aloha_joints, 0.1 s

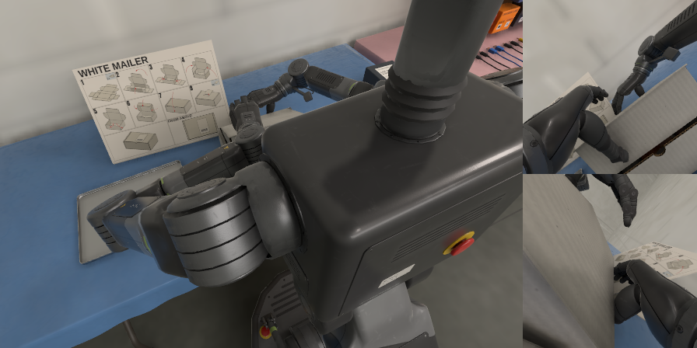R joints 54 13 -43 46 105 -70 -86, 562 -20 809, 1 47 -88, 2 88 47, 80, tips 15 -1 125, 21 95 126, 4 94 125, -12 95 121, -28 96 107. L joints 51 33 -79 127 -13 -79 75, 450 24 905, 52 -13 -84, -82 20 -54, 96, tips 15 17 120, 21 -111 121, 4 -111 123, -13 -112 119, -29 -109 99. Torso joints 285. Base. Camera -146 228 1454, 59 -22 -77, -41 -91 -6
[0.883, 0.572, -1.385, 2.220, -0.224, -1.374, 1.311, 1.00, 0.015, 0.017, 0.120, 0.021, -0.111, 0.121, 0.004, -0.111, 0.123, -0.013, -0.112, 0.119, -0.029, -0.109, 0.099, 0.943, 0.235, -0.753, 0.796, 1.838, -1.227, -1.507, 0.83, 0.015, -0.001, 0.125, 0.021, 0.095, 0.126, 0.004, 0.094, 0.125, -0.012, 0.095, 0.121, -0.028, 0.096, 0.107, 0.285, 0.000, 0.000, 0.000]

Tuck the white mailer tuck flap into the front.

[0.871, 0.571, -1.389, 2.204, -0.227, -1.362, 1.314, 1.00, 0.017, 0.015, 0.121, 0.021, -0.111, 0.121, 0.004, -0.112, 0.123, -0.013, -0.112, 0.118, -0.028, -0.109, 0.099, 0.942, 0.235, -0.754, 0.799, 1.838, -1.228, -1.510, 0.83, 0.015, -0.001, 0.125, 0.023, 0.095, 0.126, 0.004, 0.094, 0.125, -0.012, 0.095, 0.121, -0.028, 0.096, 0.107, 0.285, 0.000, 0.000, 0.000]
